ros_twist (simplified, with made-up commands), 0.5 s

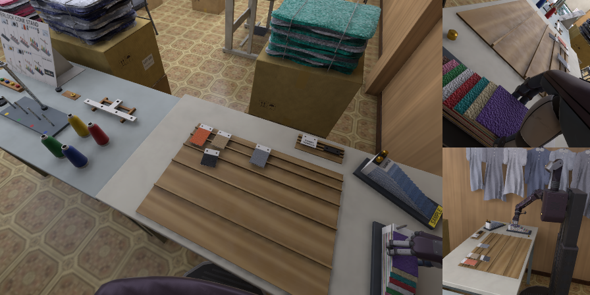R 319 -429 842, 3 0 -100, 18 98 1, 54, tips 13 6 105, 20 72 106, 5 72 105, -9 36 47, -18 35 43. Base. Head 15 54. Camera 120 16 1438, 56 16 -81, 26 -96 0

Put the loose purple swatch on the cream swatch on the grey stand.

twist: {linear: {x: 0.017, y: 0.029, z: 0.063}, angular: {x: 0.00, y: 0.00, z: -0.01}}
gripper: {position: 0.072}
thumb: {thumb_x: 0.002, thumb_y: -0.026, thumb_z: 0.000}
index: {index_x: 0.000, index_y: 0.023, index_z: 0.000}
middle: {middle_x: 0.000, middle_y: 0.025, middle_z: 0.001}
ring: {ring_x: 0.000, ring_y: -0.005, ring_z: 0.008}
little: {little_x: -0.001, little_y: -0.002, little_z: 0.006}
cmd_vel: {linear: {x: 0.000, y: 0.000}, angular: {z: 0.000}}
head: {pan: 0.00, tilt: 0.00}
